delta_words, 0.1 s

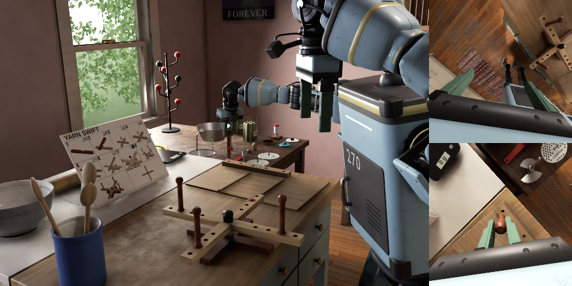R 47 480 1860, -10 97 23, 89 -2 45, 23. L 186 181 798, 0 100 0, -8 0 100, 110. Base. Camera 645, -1 27 96, 100 3 0

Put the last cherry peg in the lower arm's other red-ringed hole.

R right 5 up 13 near 45 cw 2 close 1 L right 0 B500500500
